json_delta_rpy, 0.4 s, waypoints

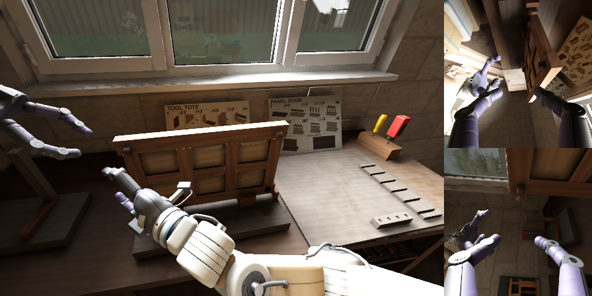R 416 144 325, 71 70 2, 3 -1 -100, 54, tips 0 -36 146, 0 35 146. L 466 199 410, 6 -71 -70, 100 1 8, 50, tips 0 34 146, 0 -33 147. Base. Head -12 34. Camera 105 -15 607, 81 -17 -57, -20 -98 0

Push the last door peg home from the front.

{"right": {"position": {"x": 1.2, "y": -0.6, "z": -0.3}, "rotation": {"roll": 0.0, "pitch": 0.0, "yaw": -0.1}, "thumb": {"thumb_x": 0.0, "thumb_y": -0.2, "thumb_z": 0.0}, "index": {"index_x": 0.0, "index_y": 0.2, "index_z": 0.0}}, "left": {"position": {"x": -8.1, "y": -0.8, "z": 2.5}, "rotation": {"roll": 0.1, "pitch": 0.5, "yaw": -0.3}, "thumb": {"thumb_x": 0.0, "thumb_y": 0.2, "thumb_z": 0.2}, "index": {"index_x": 0.0, "index_y": 0.1, "index_z": 0.1}}, "base": {"forward": -0.1, "left": 0.1, "turn_left": 0.0}}
